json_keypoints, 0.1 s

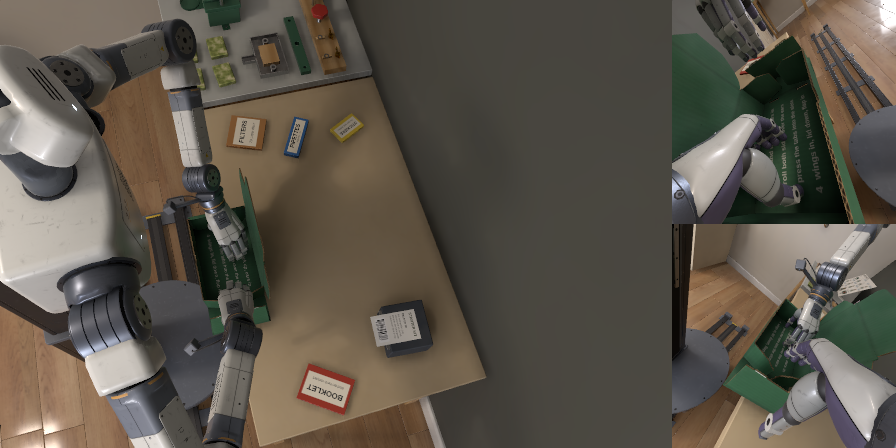R 243 -146 899, 3 3 -100, 7 100 3, 96, tips 15 -12 123, 21 105 124, 4 106 125, -13 107 122, -27 101 104. L 276 73 796, 0 -1 -100, -22 97 -1, 69, tips 14 -5 124, 21 -88 125, 4 -88 125, -12 -89 121, -27 -91 109. Base. Camera 258 -514 2268, 20 34 -92, 94 -35 8
{"right": {"points": [239.9, -148.8, 1018.5, 238.7, -203.5, 897.0, 247.2, -87.8, 900.2], "thumb": [14.9, -11.5, 123.2], "index": [21.2, 105.4, 124.2], "middle": [4.0, 106.3, 125.1], "ring": [-12.6, 106.9, 121.9], "little": [-27.3, 101.3, 103.9]}, "left": {"points": [276.1, 74.7, 916.5, 266.2, 116.5, 796.0, 286.1, 30.3, 797.0], "thumb": [14.2, -4.8, 123.5], "index": [21.1, -88.2, 125.3], "middle": [4.0, -88.4, 124.6], "ring": [-12.0, -89.4, 121.0], "little": [-27.5, -90.5, 108.8]}, "base": [0.0, 0.0, 0.000]}

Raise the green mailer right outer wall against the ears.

{"right": {"points": [241.4, -157.2, 1017.5, 241.3, -212.8, 896.4, 249.5, -97.1, 898.9], "thumb": [14.9, -11.8, 123.3], "index": [21.1, 105.6, 123.8], "middle": [4.0, 106.0, 124.7], "ring": [-12.6, 106.8, 122.0], "little": [-28.0, 104.2, 102.1]}, "left": {"points": [276.3, 79.6, 906.4, 266.8, 119.4, 785.6, 286.5, 35.1, 787.3], "thumb": [14.7, -6.8, 124.1], "index": [21.1, -88.1, 125.4], "middle": [4.0, -88.0, 124.9], "little": [-27.4, -90.5, 108.9]}, "base": [0.0, 0.2, 0.000]}
